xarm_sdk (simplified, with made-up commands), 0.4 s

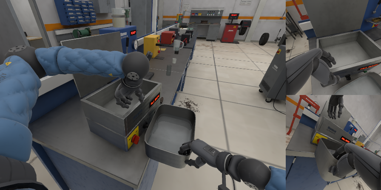R 466 98 74, 2 43 -90, 39 83 41, 11, tips 17 33 123, 25 63 124, 6 57 125, -13 55 121. L 458 339 262, 47 -13 -87, 18 -95 24, 39, tips 17 -19 124, 26 -74 124, 6 -74 125, -15 -74 121. Head 36 32. Camera 114 53 567, 69 49 -53, 58 -81 0
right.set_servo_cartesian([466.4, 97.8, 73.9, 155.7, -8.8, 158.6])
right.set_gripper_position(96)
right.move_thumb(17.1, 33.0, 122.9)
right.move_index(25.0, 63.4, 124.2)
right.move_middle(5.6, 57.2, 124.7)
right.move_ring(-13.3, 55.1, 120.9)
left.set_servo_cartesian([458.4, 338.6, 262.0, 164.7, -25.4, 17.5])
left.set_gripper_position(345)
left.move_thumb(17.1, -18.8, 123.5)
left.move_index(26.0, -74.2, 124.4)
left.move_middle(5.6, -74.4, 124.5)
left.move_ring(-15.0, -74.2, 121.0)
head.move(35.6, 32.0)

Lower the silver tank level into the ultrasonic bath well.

right.set_servo_cartesian([466.4, 97.9, 77.2, 155.3, -8.6, 158.9])
right.set_gripper_position(0)
right.move_thumb(18.4, 64.0, 108.9)
right.move_index(24.0, 48.4, 118.4)
right.move_middle(5.6, 45.9, 117.9)
right.move_ring(-13.3, 53.2, 120.0)
left.set_servo_cartesian([471.6, 332.5, 263.6, 168.2, -25.2, 12.8])
left.set_gripper_position(327)
left.move_thumb(17.1, -20.1, 123.5)
left.move_index(25.8, -73.7, 124.3)
left.move_middle(5.6, -73.9, 124.1)
left.move_ring(-15.3, -74.0, 121.1)
head.move(35.6, 32.1)
